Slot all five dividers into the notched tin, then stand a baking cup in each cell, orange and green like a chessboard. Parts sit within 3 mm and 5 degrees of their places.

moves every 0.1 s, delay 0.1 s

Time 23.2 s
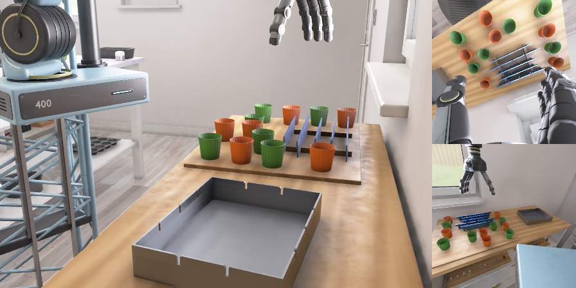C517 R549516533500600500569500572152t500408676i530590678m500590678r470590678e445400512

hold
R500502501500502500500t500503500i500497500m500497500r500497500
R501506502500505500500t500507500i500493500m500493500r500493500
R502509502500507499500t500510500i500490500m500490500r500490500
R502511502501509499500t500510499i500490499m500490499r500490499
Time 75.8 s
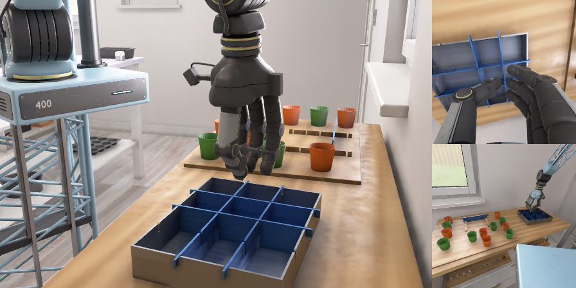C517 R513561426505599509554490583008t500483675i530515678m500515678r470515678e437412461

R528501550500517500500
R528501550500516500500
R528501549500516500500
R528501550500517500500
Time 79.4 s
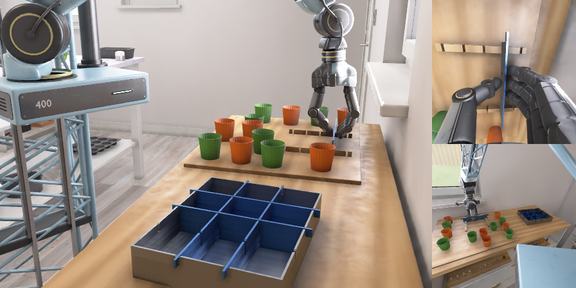C517 R578578539509600498596491472008t500483675i530515678m500515678r470515678e485431534

Rt500504500i500496500m500496500r500496500
hold
Rt500504500i500495500m500496500r500496500
Rt500504500i500495500m500496500r500495500
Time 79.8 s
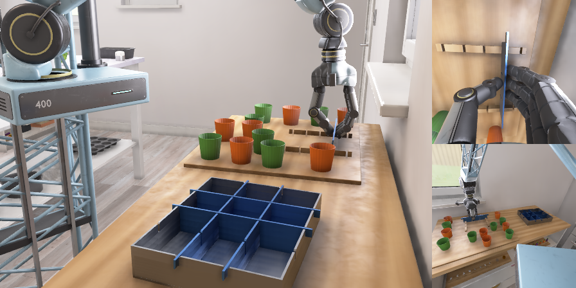C517 R577577539509600498596491472002t500486675i530511678m500512678r470512678e485431534

Rt500499500m500495500
Rt500504498i500498499m500498499r500498499
Rt500516492i500493496m500494496r500494496
Rt500527486i500488494m500489494r500489494
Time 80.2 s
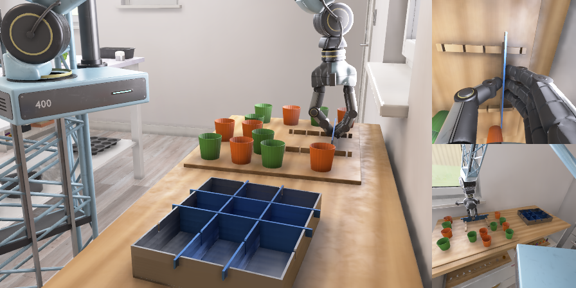C517 R577577539509600498596491472000t500486676i530509678m500509678r470509678e485431534

Rt500528484i500486493m500487494r500487494
Rt500527485
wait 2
R500491500
R500481499
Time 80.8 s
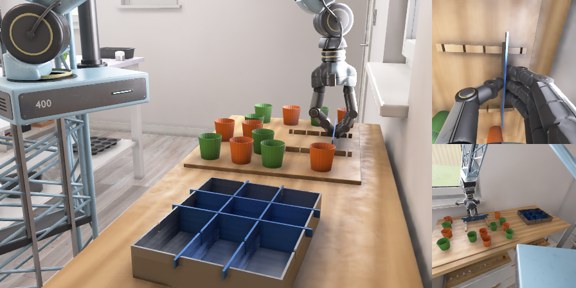C517 R577577539509600498596491472000t500489675i530508677m500509677r470509677e485431534

R499467499
R497460497
R491460485500497500500
R482467470499494500500
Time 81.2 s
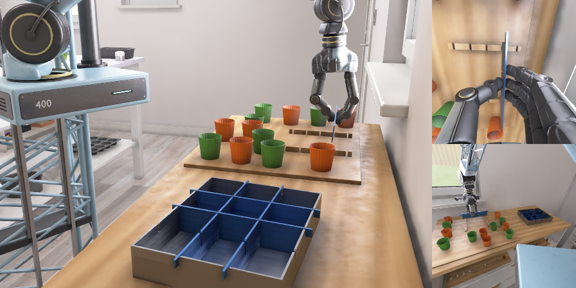C517 R577566539509600498596491472000t500489675i530508677m500509677r470509677e480425533

R476481457500490500500
R473492452500487500500
R472500449500485501500
R471501450500485501500
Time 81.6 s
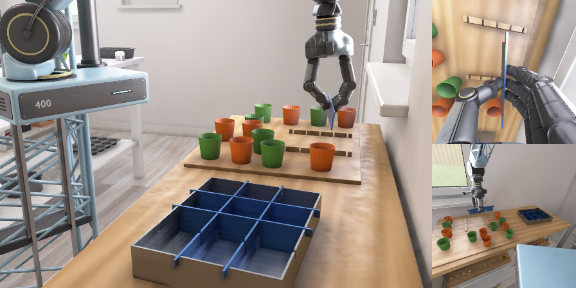C517 R569557524510599499598490485000t500489675i530508677m500509677r470509677e471416523

R470501450500485501500
R471501450500485500500
R471501450500485500500
R471501450500485500500
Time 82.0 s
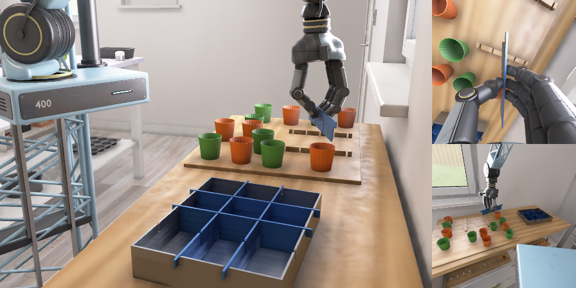C517 R558558503510600501599490506000t500489675i530508677m500509677r470509677e464412510

R471501450500485501500e484494473
R472501450500485501500
R471501450500485501500
R471501449500485500500
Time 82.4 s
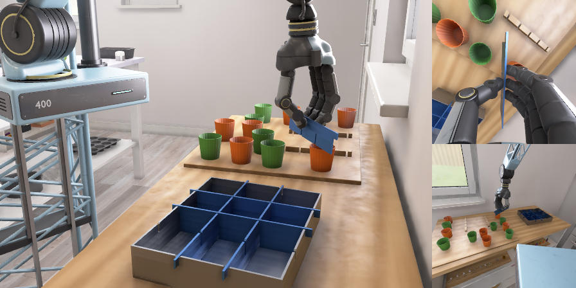C517 R548558485509600503596490525000t500489675i530508677m500509677r470509677e458409498

R471501449500485500500
R472501450499485500500
R472501450499485501500
R471501451500485501500
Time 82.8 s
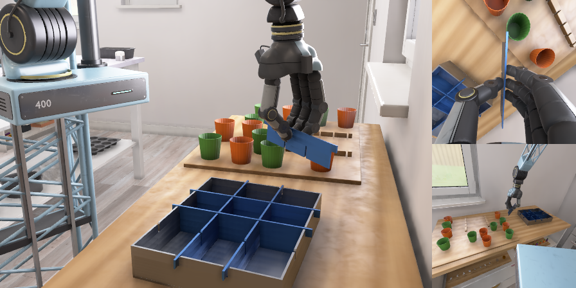C517 R535559462509600505588490547000t500489675i530508677m500509677r470509677e451408485

R471501450500485500500
R471501450500485500500
R471501450500485500500
R472501450500485500500
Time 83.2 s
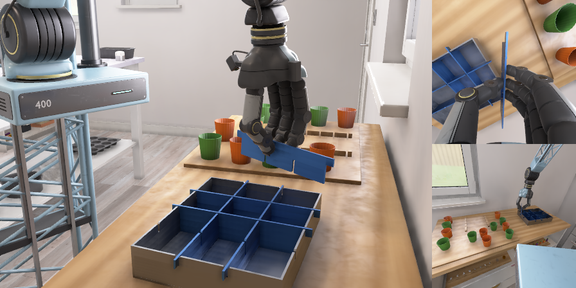C517 R524559442507600506576490565000t500489675i530508677m500509677r470509677e444409474

R472501450499485500500
R472500450499485500500
R472501451500485500500
R471502450500485500500
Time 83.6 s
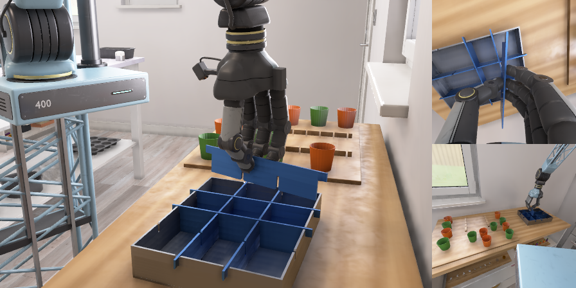C517 R514560424506600507562490578000t500489675i530508677m500509677r470509677e437412462

R471501450500485500500e486510476
R473501453499486500500
R478500462499490501500
R484501473499494500500
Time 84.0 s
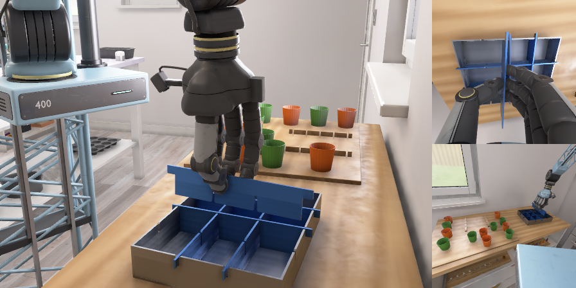C517 R501560401504600509542490590000t500489675i530508677m500509677r470509677e431416452

R492500486
R497500495
hold
hold
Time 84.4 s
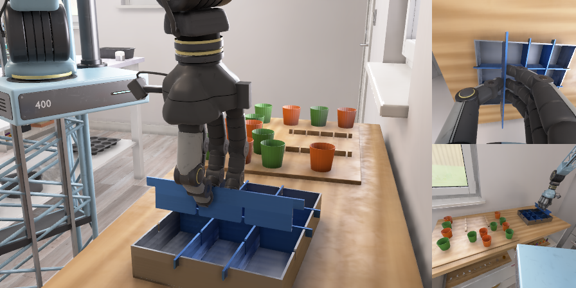C517 R497560394504600509537491592000t500489675i530508677m500509677r470509677e429417448

hold
R500507500504500501500
R501515500507500501500
R502520498506500503500
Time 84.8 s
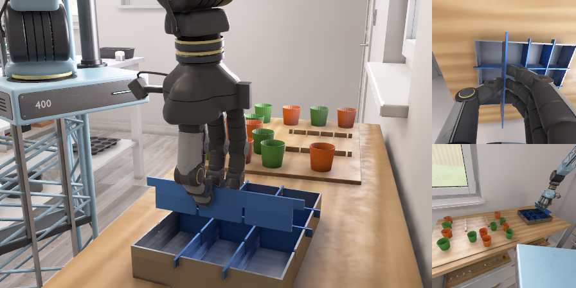C517 R497561394503599510537490592000t500489675i530508677m500509677r470509677e429418447

R502516499503500504500
R503511501502500504500
R502509500
R501506498
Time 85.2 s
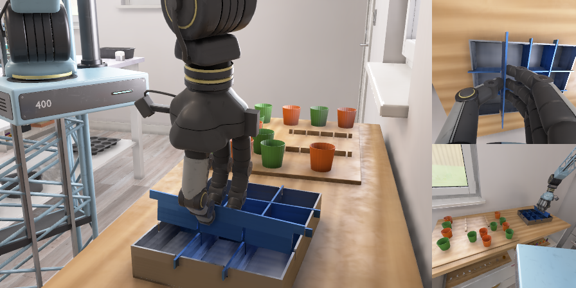C517 R498568394499599516538485591000t500489675i530508677m500509677r470509677e433424442

R502503499
R501503500499500497500
R499506501498500495500
R497505501498500495500
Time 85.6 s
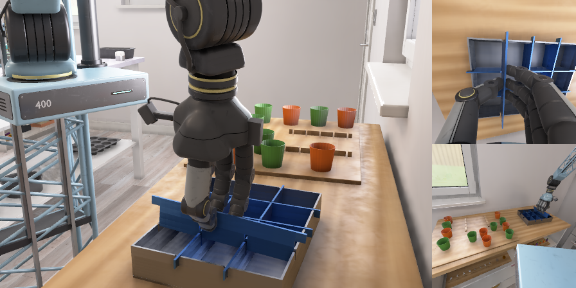C517 R499570394499599517538485591000t500489675i530508677m500509677r470509677e434426440

R497505501498500496500
R499507500
R499510500
R500511500
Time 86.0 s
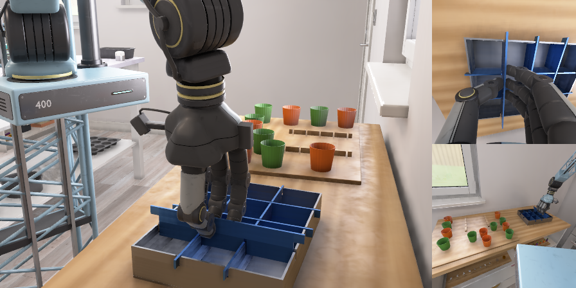C517 R498573394505599514537485592000t500489675i530508677m500509677r470509677e431425440

R500512500t500525486r500486494
R499510500
R499508500
R500504500
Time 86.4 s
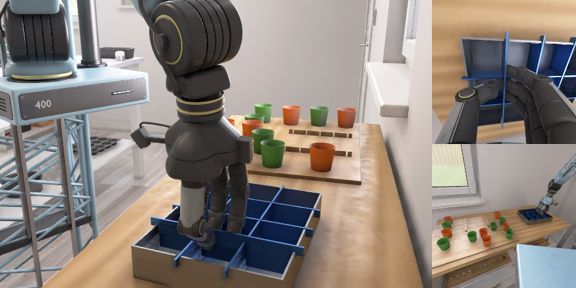C517 R498577394505599514537485592000t500489675i530508677m500509677r470509677e432427438

hold
hold
hold
Rt500513494i500493497m500493497r500493497
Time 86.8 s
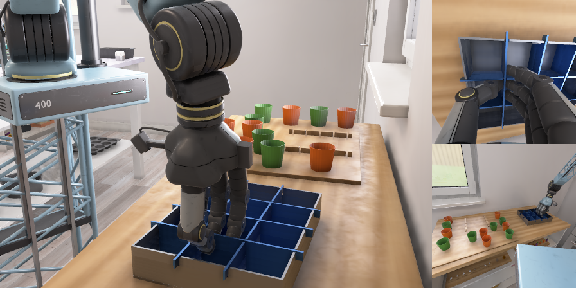C517 R498579394505599514537485592000t500489675i530508677m500509677r470509677e432428437

Rt500499500i500499500m500499500r500499500
Ri500501500m500501500r500501500
hold
Rt500500499i500501500m500501500r500501500
Ri500501500m500501500r500501500
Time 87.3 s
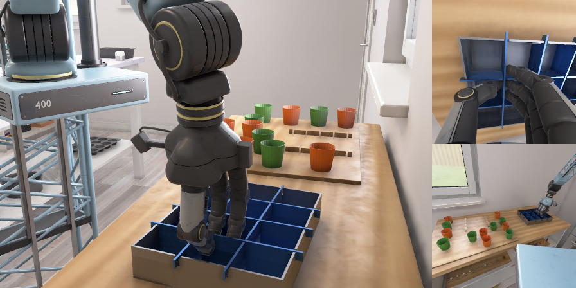C517 R498579394505599514537485592001t500486675i530510678m500510678r470510678e432428437

Rt500499499i500502499m500502499r500502499
Rt500499500
Ri500501500m500501500r500501500
Ri500502501m500501501r500501501
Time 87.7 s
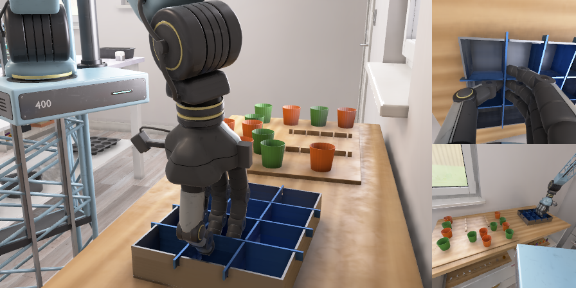C517 R498579394505599514537485592003t500486674i530512677m500512677r470512677e432428437

R500494500t500499501i500502501m500502501r500502501
R500482500t500498501i500502501
R501468504500502500500t500495501i500505500m500505500r500505500
R504458512499505501500t500492500i500508500m500508500r500508500
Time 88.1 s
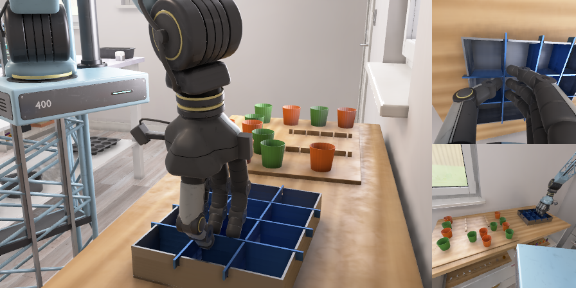C517 R498574394505599514537485592006t500484675i530514678m500514678r470514678e431426439

R509463526499508501500t500489500i500511500m500511500r500510500
R515478542499511501500t500488500i500512500m500512500r500511500
R518493553499512501500t500487500i500512500m500512500r500512500
R519499556498512501500t500487500i500512500m500512500r500512500
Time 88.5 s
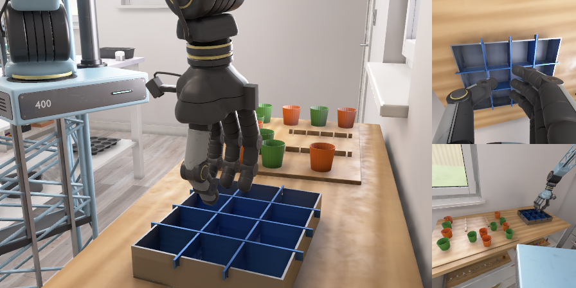C517 R502562406506599512549487586029t500473676i530526678m500526678r470525678e430417450

R519500557499512501500t500487500i500512500m500512500r500512500
R519501557499512501500t500488500i500512500m500512500r500512500
R520501556499512501500t500491500
R520501556499512501500e518490535
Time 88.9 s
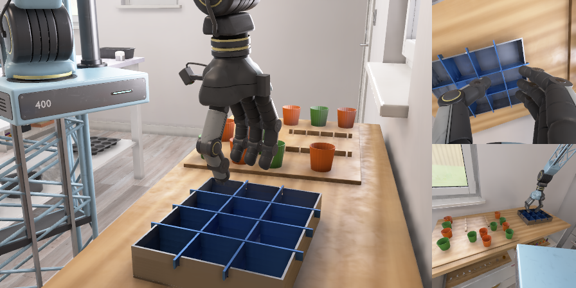C517 R509562429506599508563490577058t500459676i530540678m500540678r470540678e436410464

R519500556499512501500e518491535
R519501557499512502500e516493533
R519501556499512502500e515495531
R519501556499512501500
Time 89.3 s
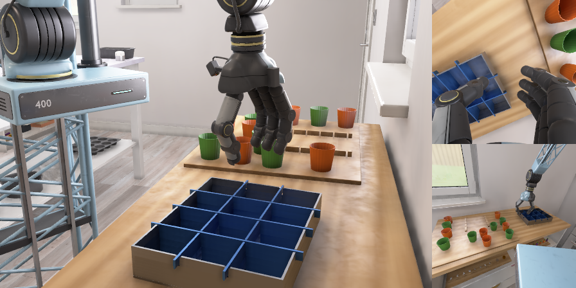C517 R516562449505600506574492567064t500455676i530543678m500543678r470542678e442407478

R520500556499512501500
R520500556499512502500
R520501556499512502500
R519501555499512502500
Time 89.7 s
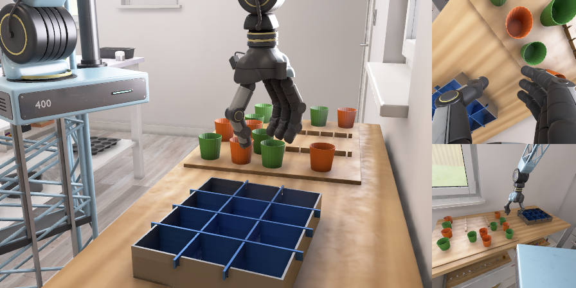C517 R524563475503600502586496551064t500455676i530543678m500543678r470542678e448406491

R516501549500510501500
R513500538500507500500
R508500524500504500500
R504500511
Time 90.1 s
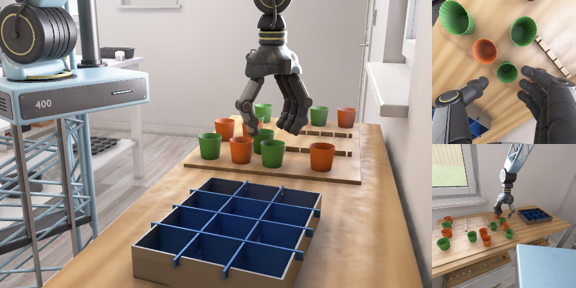C517 R530563493502600501592498540064t500455676i530543678m500543678r470543678e453406501

hold
R500500499
hold
R499501500
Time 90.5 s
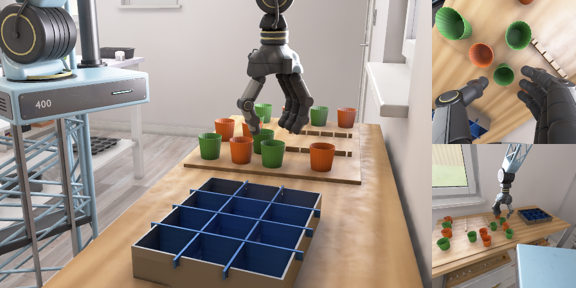C517 R531563495502600501592498539064t500455676i530543678m500543678r470543678e454406503

R500507499
R500513499
R500516499
R500516499t500502500i500498500m500499500r500499500
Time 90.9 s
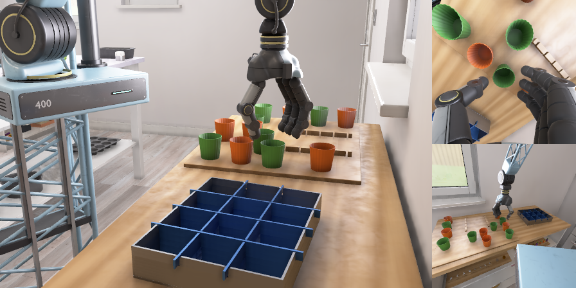C517 R531567494502600501592498539064t500455676i530543678m500543678r470543678e456407502

R500514499t500505500i500495500m500495500r500495500
R499512499t500508500i500492500m500492500r500492500
R500507500t500506500i500500501m500495500r500495500
R500502500i500499500m500499500r500499500
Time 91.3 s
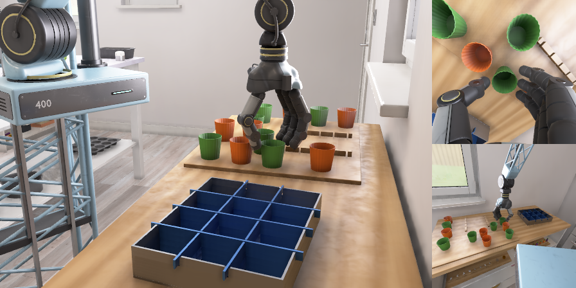C517 R531572494502600501592498539054t500460676i530537678m500538678r470537678e460410501

Rt500501500i500499500m500500501r500499500
Rt500504500i500494499m500496500r500496500
Rt500505500i500495500
Rt500500501i500495500m500499500r500496500
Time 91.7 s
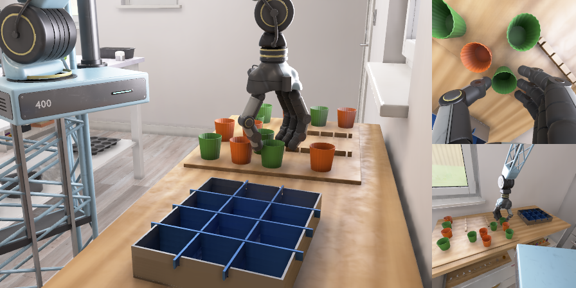C517 R531572494502600501592498539051t500462676i530535678m500537678r470535678e460410501

Rt500502500i500501500m500498500r500501500
R500494500t500503499i500501500r500501500
R500485500t500506499i500499500m500496500r500499500
R499471498t500505499m500495499
